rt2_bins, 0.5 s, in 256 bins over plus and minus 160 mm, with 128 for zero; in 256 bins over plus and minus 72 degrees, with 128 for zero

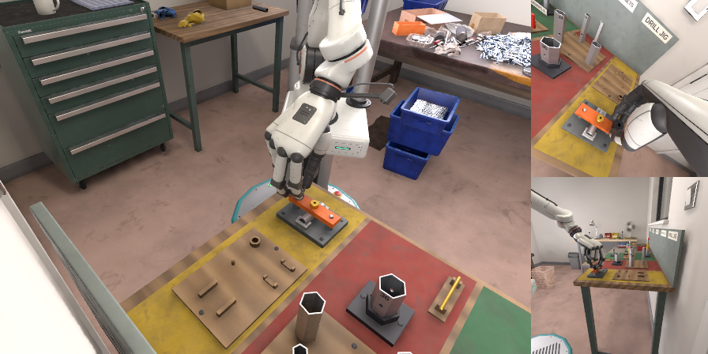R 545 -8 77, 0 1 -100, 83 -55 -1, 20, tips 21 43 177, 34 82 178, 9 87 178, -15 61 79, -31 59 72. Base. Camera 1096 -1 556, -76 -12 -64, -17 99 2

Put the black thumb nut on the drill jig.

0 126 126 124 127 128 66 248 129 138 124 127 124 126 127 123 125 128 128 128 128 128 128 128 128 128
